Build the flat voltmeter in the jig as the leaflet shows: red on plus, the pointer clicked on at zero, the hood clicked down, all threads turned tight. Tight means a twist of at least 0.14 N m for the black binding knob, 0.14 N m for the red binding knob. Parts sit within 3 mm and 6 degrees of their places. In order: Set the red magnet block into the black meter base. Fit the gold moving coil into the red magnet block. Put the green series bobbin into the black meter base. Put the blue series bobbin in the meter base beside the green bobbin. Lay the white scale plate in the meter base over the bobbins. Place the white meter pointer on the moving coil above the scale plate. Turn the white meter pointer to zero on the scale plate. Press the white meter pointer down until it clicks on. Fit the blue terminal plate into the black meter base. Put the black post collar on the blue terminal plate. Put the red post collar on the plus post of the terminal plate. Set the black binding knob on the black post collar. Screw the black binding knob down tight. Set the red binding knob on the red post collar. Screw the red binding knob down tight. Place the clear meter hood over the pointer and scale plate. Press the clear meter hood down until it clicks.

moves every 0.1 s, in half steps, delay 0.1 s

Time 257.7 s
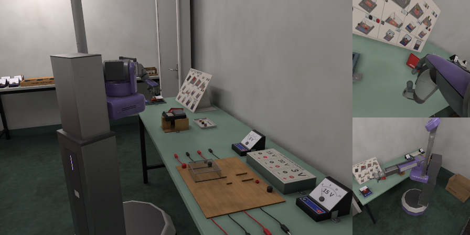C517 R462620776500600501592501461007t518529604i518567605m507536587r491531579l482532570e435566755

R569500379498538501500
R571500380498538501500
R572500382497536499500
R576500385497534499500
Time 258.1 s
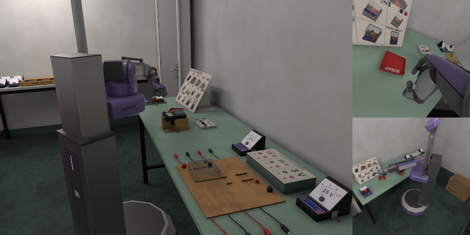C517 R476620751499600501579501438007t518529604i518567605m507536587r491531579l482532570e449566738

R577498384499536498500
R580498385499534498500
R581500387499532498500
R585500387497532499500
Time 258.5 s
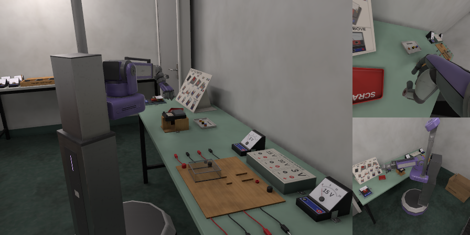C517 R492620728500600501562501421007t518529604i518567605m507536587r491531579l482532570e465566722

R585498387497532499500
R584498390499530498500
R583498388499530498500
R583498386499530498500
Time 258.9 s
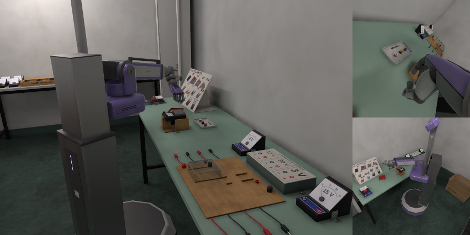C517 R509620706500600501543501410007t518529604i518567605m507536587r491531579l482532570e482565706

R581498383497530499500
R576498381497530499500
R569500379497530499500
R562502374499530498500
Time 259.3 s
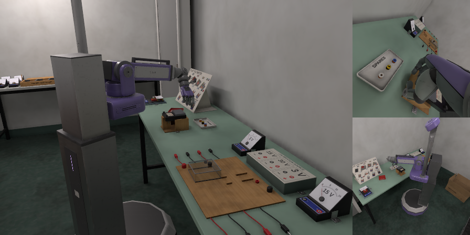C517 R525620682499600501523501403007t518529604i518567605m507536587r491531579l482532570e498565689

R556502370499530498500
R548500367499530498500
R540500368497528499500
R533500364497526499500
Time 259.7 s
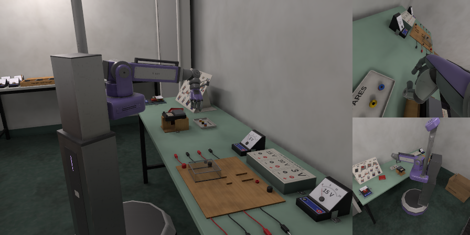C517 R535620656500600501502501400007t518529604i518567605m507536587r491531579l482532570e510565669

R526500363497526499500
R518498360497526499500
R510498362497526499500
R502498363497524499500
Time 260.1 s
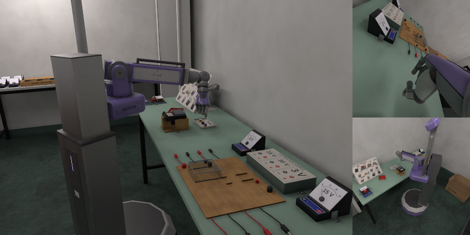C517 R540620628500600501483501401007t518529604i518567605m507536587r491531579l482532570e518565647

R497498361497524499500
R489496358497524499500
R483494361497524499500
R478496363497526499500
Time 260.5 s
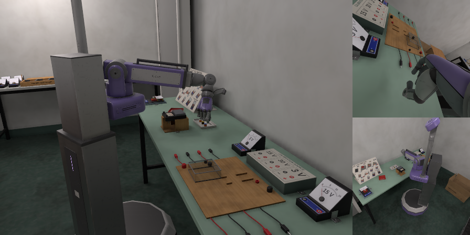C517 R539620600500600501467501406007t518529604i518567605m507536587r491531579l482532570e520565624

R477502366497528499500
R477520366498528501500
R477536370498528501500
R478552378498528501500
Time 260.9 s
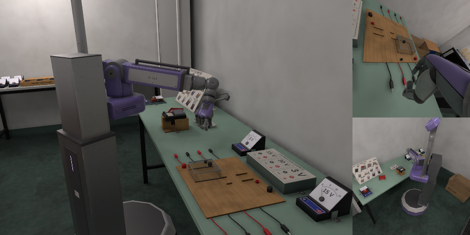C517 R534622573500600501449501414007t518529604i518567605m507536587r491531579l482532570e521568601

R481560390497526499500
R484560406497522499500
R486552425496518502500
R492536449498514501500
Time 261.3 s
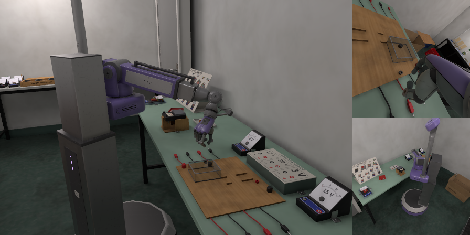C517 R530633552500600501435501424007t518529604i518567605m507536587r491531579l482532570e523578583

R494524468498508501500
R497510484497504499500
hold
hold
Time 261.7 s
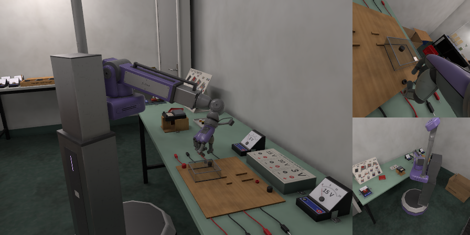C517 R529638545500600500431500428007t518529604i518567605m507536587r491531579l482532570e524581579

hold
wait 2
R500500504
hold
hold
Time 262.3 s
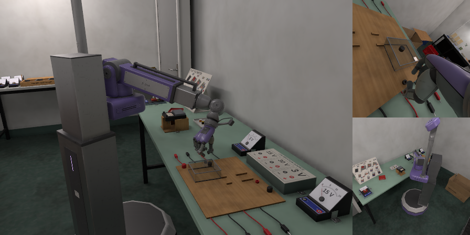C517 R529638546500600500431500428007t518529604i518567605m507536587r491531579l482532570e524581579

hold
R498504501
R498512501
R501522502
R501530502
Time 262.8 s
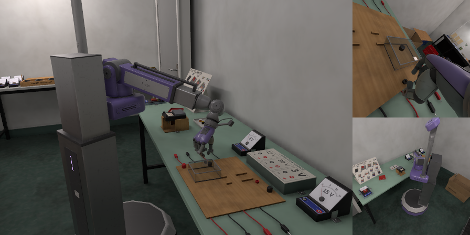C517 R529640546500600500431500428007t518529604i518567605m507536587r491531579l482532570e524583579

R501530502
R500526500
R500518500
R500510500
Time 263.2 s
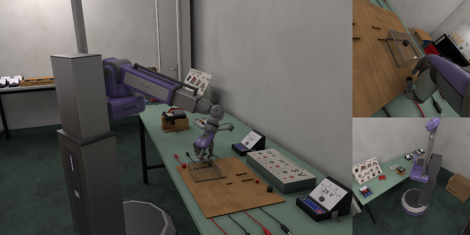C517 R529646546500600500431500428007t518529604i518567605m507536587r491531579l482532570e524588579

hold
hold
Rt500501500i500498499
Rt500505500i501495499
hold
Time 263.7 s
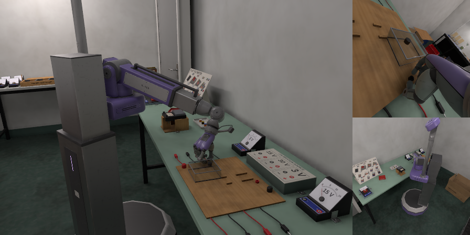C517 R529647546500600500431500428005t518531604i518565605m507536587r491531579l482532570e524588579

Ri501496499
Ri500496499
Rt500501500i500496499
Rt499502500i500496500
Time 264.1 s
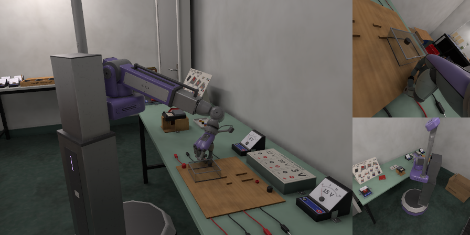C517 R529647546500600500431500428000t518535604i519559603m507536587r491531579l482532570e524588579

Rt500503500i501496500
Rt500500499i500499500
Rt501502498i501497498m500500497r500499497l500500498
Rt500503497m500498496r500499496l501499496
